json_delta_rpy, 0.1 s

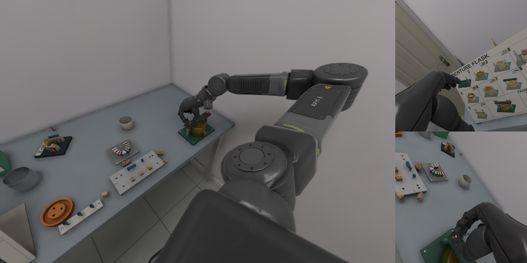R 333 -496 873, -1 0 -100, 96 27 -1, 8, tips 16 33 121, 23 53 123, 6 60 124, -10 40 64, -21 40 58. L 397 362 1065, 34 0 -94, -94 0 -34, 96, tips 15 12 123, 21 -106 124, 4 -106 125, -13 -107 122, -28 -104 102. Base. Head -60 43. Camera 82 -72 1318, 30 -63 -71, -86 -50 9

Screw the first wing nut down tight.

{"right": {"position": {"x": 0.4, "y": -0.5, "z": -0.8}, "rotation": {"roll": 0.0, "pitch": 0.1, "yaw": -6.5}, "grip": 0.00, "thumb": {"thumb_x": -1.3, "thumb_y": -3.6, "thumb_z": 3.1}, "ring": {"ring_x": 0.1, "ring_y": -0.1, "ring_z": -1.7}}, "left": {"position": {"x": 0.1, "y": -0.4, "z": 0.1}}}
